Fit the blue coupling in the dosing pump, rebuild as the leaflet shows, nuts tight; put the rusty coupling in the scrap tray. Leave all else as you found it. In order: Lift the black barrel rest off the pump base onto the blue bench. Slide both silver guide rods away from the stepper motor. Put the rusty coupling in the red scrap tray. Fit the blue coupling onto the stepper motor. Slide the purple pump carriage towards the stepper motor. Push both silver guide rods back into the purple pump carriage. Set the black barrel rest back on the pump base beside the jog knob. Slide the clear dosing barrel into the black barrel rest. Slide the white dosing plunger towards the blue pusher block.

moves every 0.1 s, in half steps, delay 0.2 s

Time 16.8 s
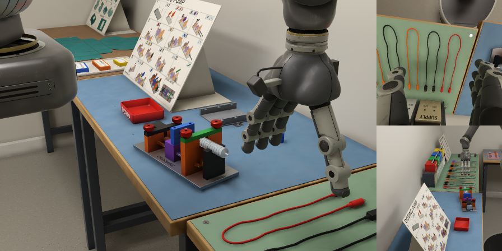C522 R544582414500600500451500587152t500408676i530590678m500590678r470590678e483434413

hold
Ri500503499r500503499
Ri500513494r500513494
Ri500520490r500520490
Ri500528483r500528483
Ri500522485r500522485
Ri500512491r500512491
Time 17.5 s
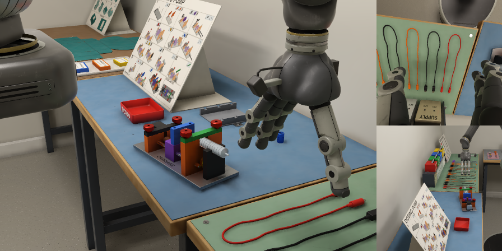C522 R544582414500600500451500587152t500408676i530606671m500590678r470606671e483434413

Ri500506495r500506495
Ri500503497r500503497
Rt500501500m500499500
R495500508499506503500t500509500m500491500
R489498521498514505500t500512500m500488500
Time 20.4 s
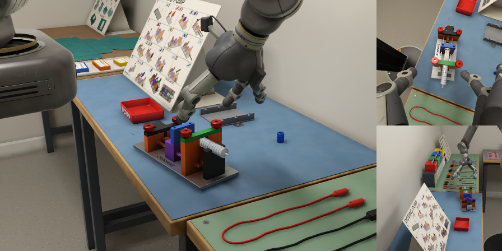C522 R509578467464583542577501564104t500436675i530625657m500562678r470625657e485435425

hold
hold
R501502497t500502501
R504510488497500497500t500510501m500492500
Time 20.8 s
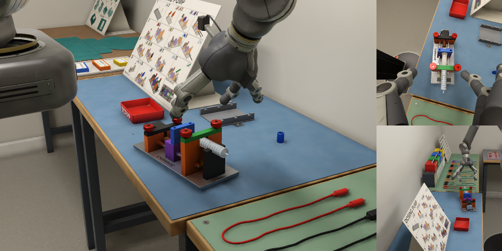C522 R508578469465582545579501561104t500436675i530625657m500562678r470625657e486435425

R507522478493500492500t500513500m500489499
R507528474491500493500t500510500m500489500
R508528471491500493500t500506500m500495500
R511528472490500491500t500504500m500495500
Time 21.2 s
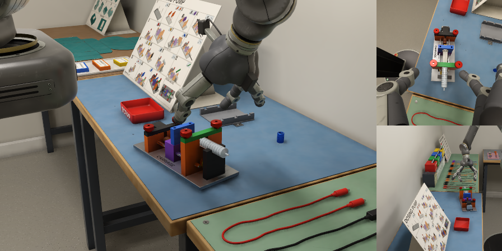C522 R509581466468585542579500561087t500444676i530625657m500554678r470625657e487436425

R510528470488500492500t500493500m500498500
R508528471489500493500t500506499i500497503m500481498r500497503
R509528473491500493500t500503500i500501500m500498500r500501500
R509528473490500491500t500512499i500498502m500487498r500498502
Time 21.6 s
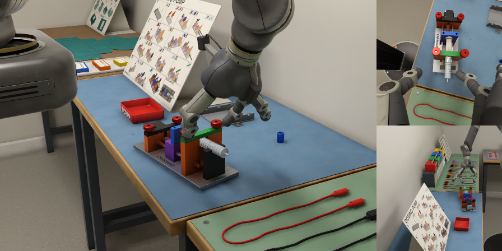C522 R511587460472589537579500561079t500447676i530625657m500550678r470625657e488437426

R509528473490502491500t500501500i500501499m500507501r500501499
R509528473488502492500
R509528473489500493500i500503497r500503497
R504530483493498494500
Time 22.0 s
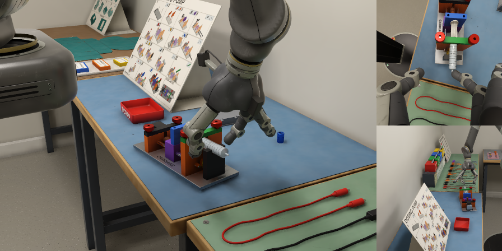C522 R514594453478593530580500560066t500453676i530622659m500542678r470622659e491439426

R501530491496500495500
R499518496i500504497r500504497
hold
R498500501i500502498r500502498
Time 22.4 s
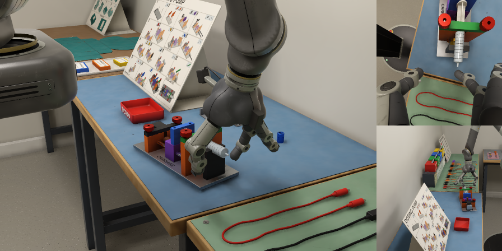C522 R515600449481595525580500560073t500450676i530622659m500547678r470622659e494442426

hold
R499500503
R493502509498500501500
R486504518
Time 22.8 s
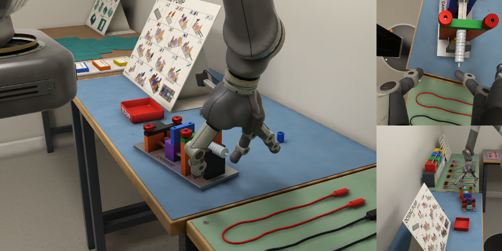C522 R515601450482595525580500560073t500450676i530625657m500547678r470625657e494442427

R481502524
R480500527
R480498527
R480498527
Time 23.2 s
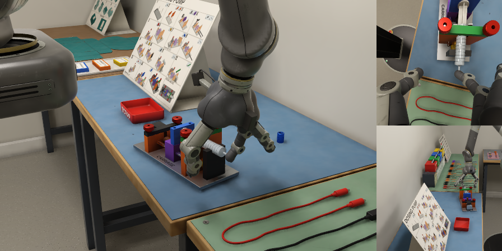C522 R512601453481595524580500560073t500450676i530625657m500547678r470625657e494442429

R483498523
R489498517
R495500508
hold
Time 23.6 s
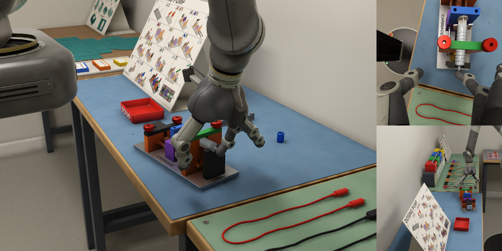C522 R507601459481595524580500560073t500450676i530625657m500547678r470625657e492441432

Rm500501500
hold
R500498500t500504500m500497500
R504482500497500499500t500508499i500498502m500488498r500498502
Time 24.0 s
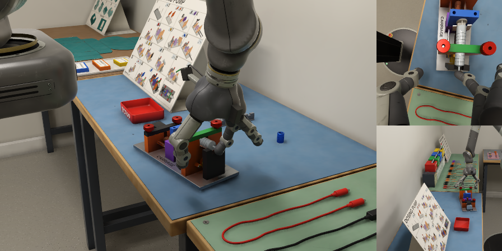C522 R507601460481595525580500560073t500450676i530625657m500547678r470625657e492441432

R510468503494500496500t500520497i500493506m500470494r500493506
R513474517486498490500t500531492i500493506m500456485r500493506
R516488532479498484500t500496501i500502498m500509502r500502498
R520496542477500483500
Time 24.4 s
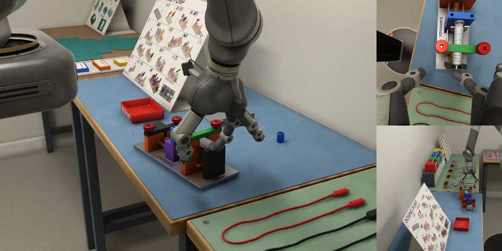C522 R509596460484596521580500560042t500462674i530621660m500527675r470621660e486436437

R517496540477500483500e460496586
R515506533481500484500
R511524524487500488500
R508536514491500493500
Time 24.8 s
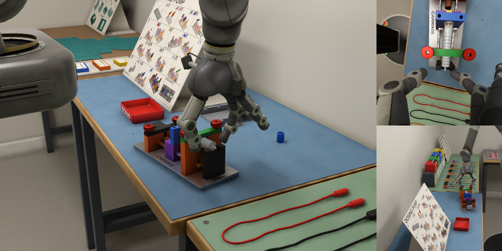C522 R512595467494600507580501560059t500458676i530624657m500540678r470624657e480435451

R504538505
R500526500
hold
hold
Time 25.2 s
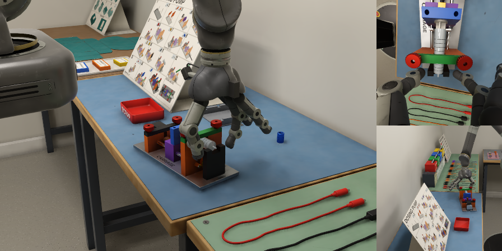C522 R514602471500600500580500560065t500455676i530625657m500543678r470625657e481440462

hold
hold
Rt500506500m500494500
R499498498t500501500m500498500
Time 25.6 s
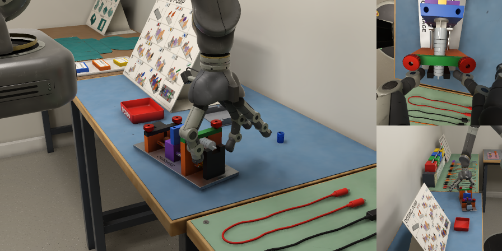C522 R514603471500600500580500560065t500454676i530625657m500543678r470625657e481441462

Rt500505499i500498502m500493499r500498502
Rt500503500i500501500m500497500r500501500
Rt500505500m500495500
Rt500505500m500496500
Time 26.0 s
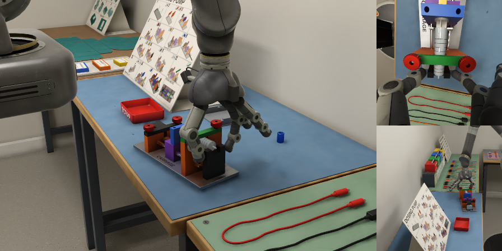C522 R514603470500600500580500560056t500458676i530624657m500538678r470624657e481441462

Rt500505500m500496500
Rt500502500
R501498497503500501500t500505499i500498502m500491498r500498502
R503496497506500504500t500509498i500494505m500484496r500494505
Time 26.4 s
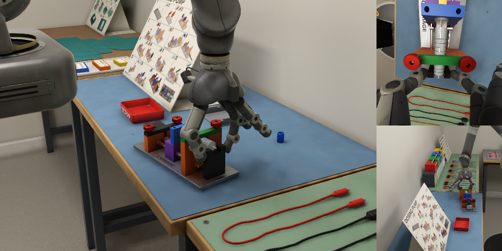C522 R514603470500600500580500560050t500462676i530624657m500535678r470624657e481441462

R504496494508498505500t500511497i500490508m500482495r500490508
R506496493509498507500t500513497m500482495
R506498493512500508500i500492506r500492506
R507498491514500510500i500492505r500492505
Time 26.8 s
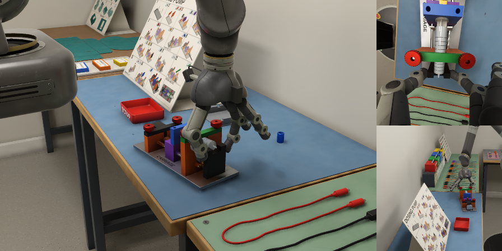C522 R514602469497600504579500561047t500463676i530617663m500533678r470617663e484440457

R508498488515500511500i500492505r500492505
R508498488515500511500i500492505r500492505
R507500491515502511500i500492505r500492505
R507500491515502511500i500492505r500492505
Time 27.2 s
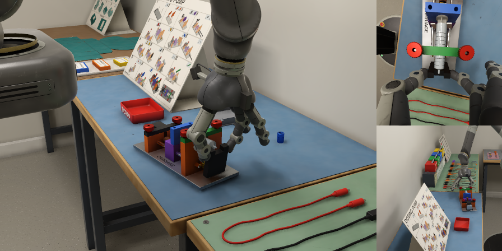C522 R516602467488598515579500561047t500463676i530607670m500533678r470607670e492442442

R507496491515500511500
R507492491512500510500
R514488486508500505500
R527486488
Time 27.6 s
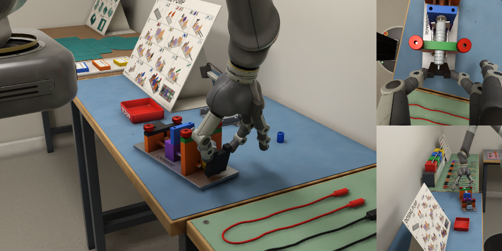C522 R517601466480595525580500561047t500463676i530599675m500533678r470599675e496445431

R550492513495500498500
R573500545488500492500
R584506564485500489500
R585506566485500489500
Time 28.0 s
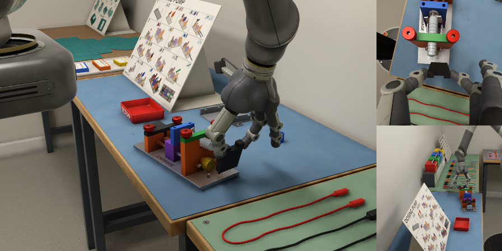C522 R528599469482596523579500561047t500463676i530599675m500533678r470599675e497446436

R586504564485500489500
R586504564484500487500
R587506566484500487500
R586506564486500486500
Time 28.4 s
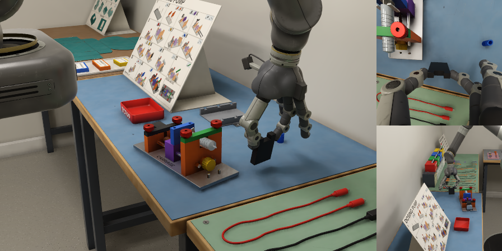C522 R548601482490599512580501561046t500463676i530599675m500533678r470599675e498454454

R583506561487500488500
R574508555487500488500
R548518537
R521526516498500494500
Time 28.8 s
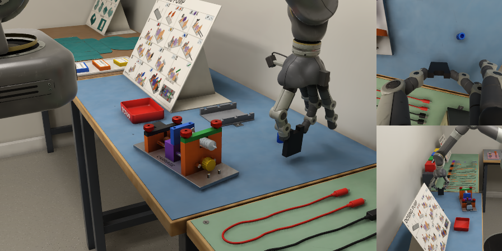C522 R564602494497600503580501561046t500463676i530599675m500533678r470599675e500462465

R504518500
hold
hold
R500500500
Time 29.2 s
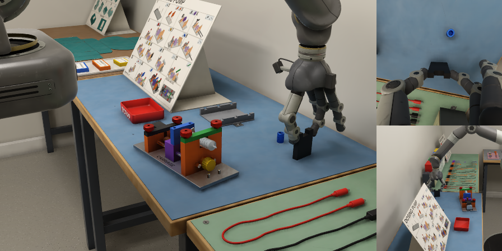C522 R568606498500600500580500560046t500463676i530599675m500533678r470599675e501470471

Rt500509498m500486497
Rt500503499m500495499
R500498500t500499500m500501500
Rt500498500m500502500
Rt500497500m500503500
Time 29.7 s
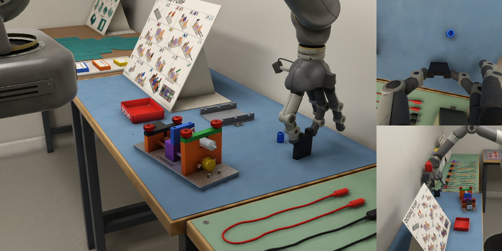C522 R568606498500600500580500560048t500463675i530599675m500534678r470599675e501470471

Rt500496500m500504500
Rt500494500i500513492m500506500r500513492
Rt500496500i500515491r500515491
R498490501i500515491r500515491
R494468500i500511491r500511491
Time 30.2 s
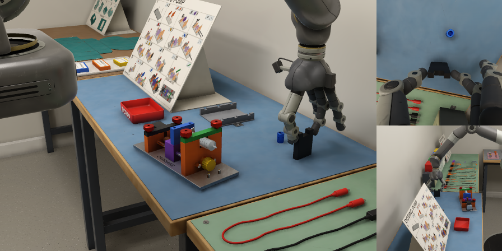C522 R568606498500600500580500560059t500458676i530605672m500540678r470605672e501469471

R475452501501500502500
R441456503503500503500i500506495r500506495
R413466507506500504500
R402470507507500506500
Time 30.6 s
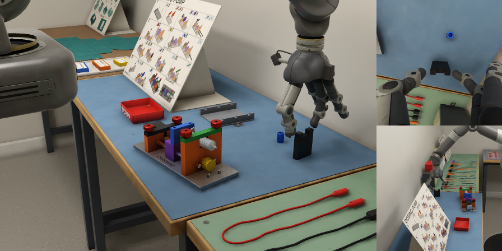C522 R566600498500600501580500560062t500457675i530615665m500541678r470615665e498464470

R401470505505500507500i500505496r500505496e452442492
R402472507505500507500i500505496r500505496
R400472508507500506500i500505496r500505496
R400472508507500506500i500505496r500505496
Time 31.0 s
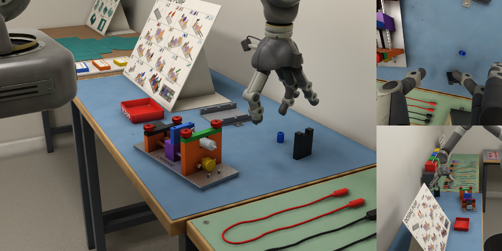C522 R543592499496600506580499560062t500456675i530619662m500541678r470619662e485447466

R401476505505500507500
R400484508505500509500
R402498507507500508500i500502498r500502498
R406522506507500506500
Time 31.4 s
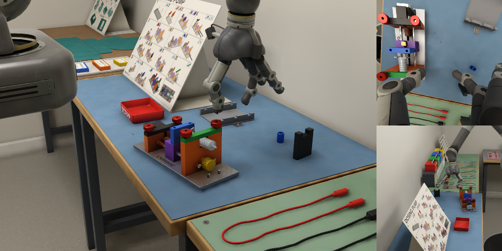C522 R520586501493599511580499560062t500456675i530623658m500541678r470623658e476437462

R412546505507500506500
R421564506
R433572504504500505500
R444574504504500505500
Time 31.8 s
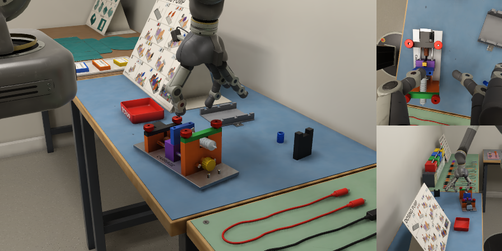C522 R500593503489598516580499560062t500456675i530623659m500541678r470623659e476437462

R462568501503500503500
R481556501
R494540500
R500518500
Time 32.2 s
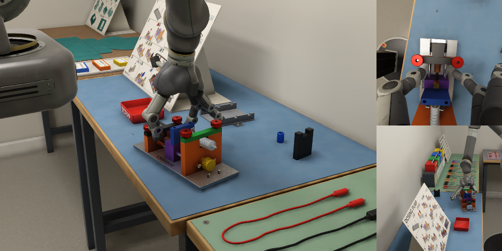C522 R490607503487598517580500560062t500456675i530623659m500541678r470623659e485445464

hold
hold
R500500500
Rt500505500i500502498m500495500r500502498
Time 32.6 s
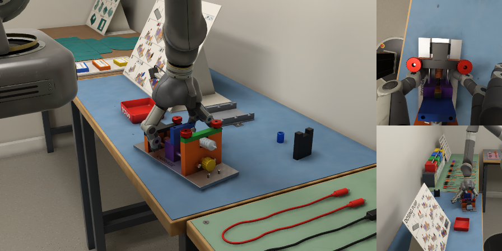C522 R489612503486598517580500560062t500456675i530623659m500541678r470623659e489450465

R500502500502500499500
Rm500495500
Rt500505500m500495500
Rm500495500
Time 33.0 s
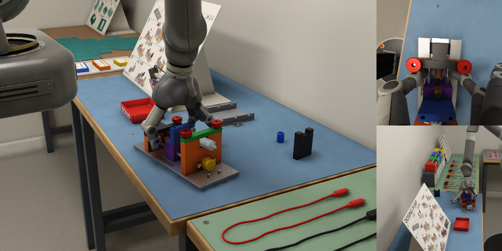C522 R489612504487597518580500560056t500459676i530622659m500538678r470622659e490450464

Rt500500501m500499500
Rt500502500i500502498m500496499r500502498
Rt500506499i500498501m500492498r500498501
R501500497497500499500t500509498i500494505m500488497r500494505
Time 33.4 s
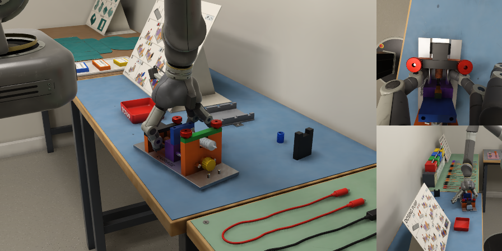C522 R489612503487597518580500560049t500462676i530622659m500534678r470622659e490450464

R505500492494500496500t500508498i500492506r500492506
R510500486492500495500t500509498i500494505m500487497r500494505
R513500482491500493500t500509498i500496503r500496503
R514500482491500493500i500498501r500498501
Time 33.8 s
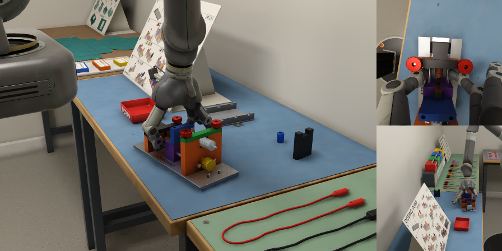C522 R490612503488598516580500560046t500463676i530612668m500533677r470612668e487449468

R511500483491500493500i500498501r500498501
R511500485491500493500
R511500485491500493500i500496502r500496502
R513500484489500493500i500495503r500495503
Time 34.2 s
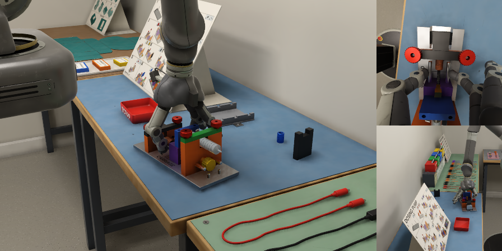C522 R492612499493599509580500560045t500464675i530608670m500532677r470608670e481448473

R511502483488498492500i500495503r500495503
R511502485490498491500i500495503r500495503
R511500485491500493500
R510500488492500495500i500498501r500498501
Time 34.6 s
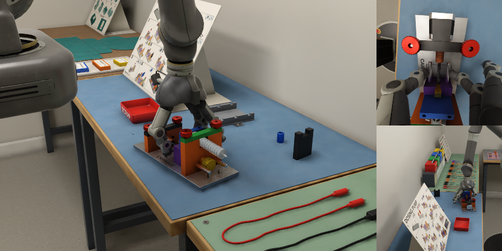C522 R495612496499600502579500561045t500464675i530603673m500532677r470603673e474448480

hold
Ri500499500r500499500
Ri500499500r500499500
Ri500498500r500498500
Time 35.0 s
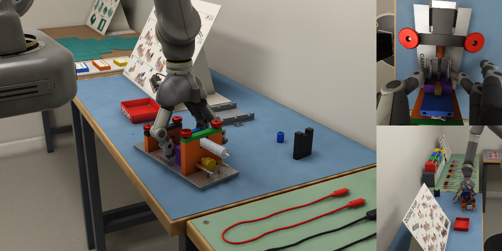C522 R496612494502600497579500561045t500464675i530600674m500532677r470600674e470448484

Rt500505499i500499500m500492498r500499500
Rt500501500i500501500m500499500r500501500
Rt500499500m500501500
Rt500497500m500502500
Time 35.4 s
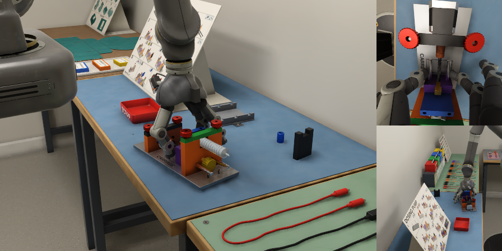C522 R496612494502600497579500561045t500464675i530598675m500532677r470598675e470448484

R501498497t500496500m500503500
Rm500504500
Rm500503500
Ri500510494m500503500r500510494
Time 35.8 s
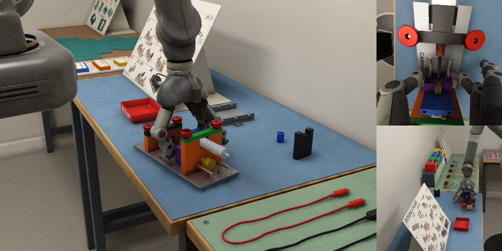C522 R497612493502600497579500561052t500460676i530600674m500535678r470600674e470448483

R497492503t500508500i500525482m500491500r500525482
R493478509503500501500t500512500m500489500
R489474515505500502500t500512500m500489500
R489484515508500505500t500502500i500505496m500498500r500505496
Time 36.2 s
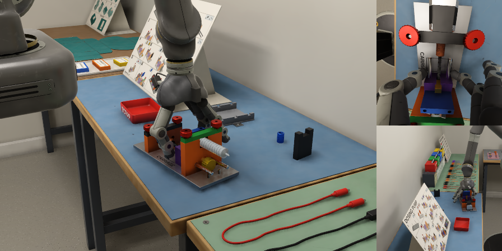C522 R496611494502600497579500561053t500460676i530610669m500536678r470610669e470448483

R489492515510500509500t500504499i500498502m500493498r500498502
R490496514511500511500t500501500i500501500m500499500r500501500
R489496515512500508500t500504499i500499501m500495499r500499501
R489494515514500508500t500502500i500501499m500500501r500501499
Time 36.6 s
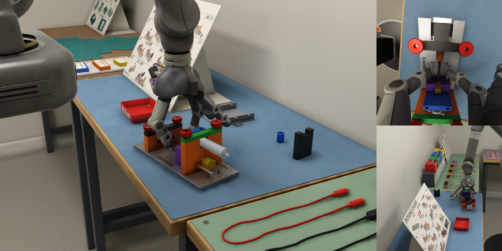C522 R493607497497600504579500561032t500470675i530623658m500525677r470623658e473444476

R489494515512502510500t500501500m500499500
R490496514512502510500t500504500i500498501m500494499r500498501
R490502514512500508500t500500501i500502498m500499500r500502498
R490510512512500508500t500503499i500501499m500495499r500501499
